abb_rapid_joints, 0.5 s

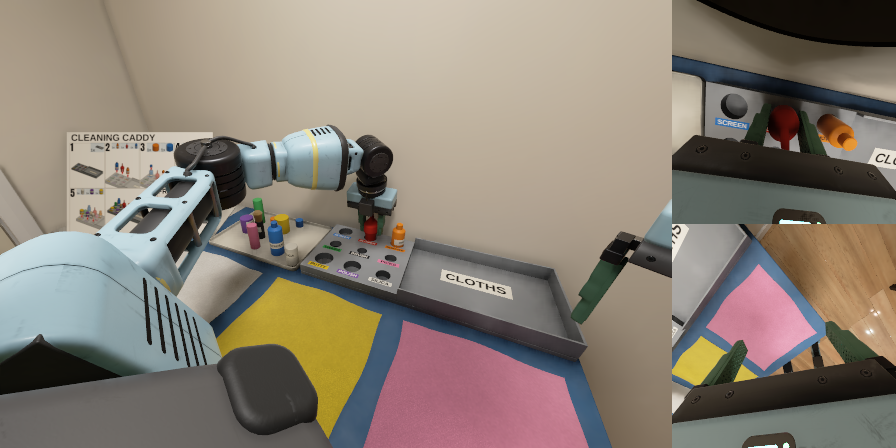R joints 149 7 -92 77 -64 97 -109, 498 19 203, 0 0 -100, 0 -100 0, 110. L joints -39 120 69 77 91 -79 45, 603 500 57, 19 11 -97, 49 -87 -1, 36. Torso joints 330. Base. Head 55 30. Camera 190 74 406, 50 71 -50, 82 -57 0
T_ROB_R: MoveAbsJ [148.8,6.5,-91.9,76.9,-64.5,96.9,-108.5], vmax, fine, tool0;
T_ROB_R: g_MoveTo 110.0;
T_ROB_L: MoveAbsJ [-38.6,119.7,69.0,77.3,90.7,-79.2,45.3], vmax, fine, tool0;
T_ROB_L: g_MoveTo 36.2;
Set_torso [330.5];
Set_base [0.0,0.0,0.0];
Set_head [55.0,29.9];

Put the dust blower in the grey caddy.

T_ROB_R: MoveAbsJ [148.8,6.5,-91.9,76.8,-64.5,96.9,-108.6], vmax, fine, tool0;
T_ROB_L: MoveAbsJ [-39.1,119.7,68.7,77.3,90.6,-78.4,45.4], vmax, fine, tool0;
T_ROB_L: g_MoveTo 33.9;
